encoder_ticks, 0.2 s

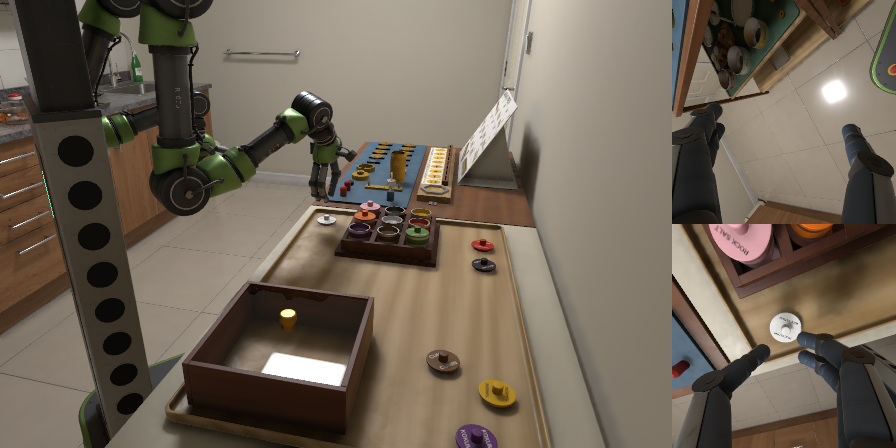R joints 0 -11 128 17 -81 156, 429 -188 88, 0 0 -100, -89 -45 0, 30, tips 0 -24 146, 12 23 147, -12 23 147. L joints -1 -35 139 0 -109 1, 307 219 56, 57 0 -82, -82 0 -57, 126, tips 0 75 145, 12 -74 147, -12 -74 147. Torso joints 642. Base. Camera -215 -1165 510, 52 76 -40, 82 -57 1
2046,1921,3507,2241,1129,3828,30,0,-24,146,12,23,147,-12,23,147,2039,1653,3626,2048,803,2055,126,0,75,145,12,-74,147,-12,-74,147,642,0,0,2048

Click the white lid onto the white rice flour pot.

2047,1912,3489,2243,1154,3819,27,0,-22,145,12,21,146,-12,21,146,2039,1653,3626,2048,803,2055,126,0,75,145,12,-74,147,-12,-74,147,642,0,0,2048
